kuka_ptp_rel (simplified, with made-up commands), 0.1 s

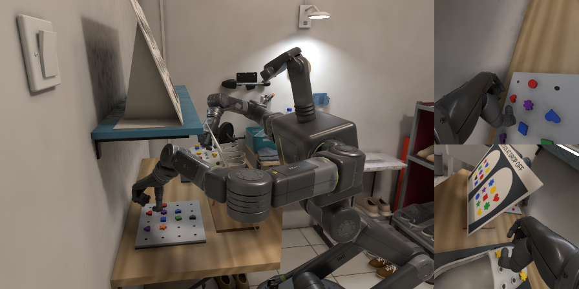R joints 95 94 -58 133 118 -66 -9, 353 -261 125, -4 12 -99, 62 78 7, 14, tips 17 26 107, 17 67 108, 7 43 74, -10 40 66, -22 39 60. L joints 106 25 -90 93 65 -59 25, 615 11 31, 16 13 -98, -69 72 -2, 22, tips 16 -21 107, 17 -72 108, 7 -44 74, -10 -40 66, -21 -40 58. Torso joints 131. Base. Camera 569 913 514, -19 -94 -29, -98 20 -1

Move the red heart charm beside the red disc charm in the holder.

L: GRIP(21.5)
L: SET_little({little_x 0.0, little_y 1.1, little_z 1.1})
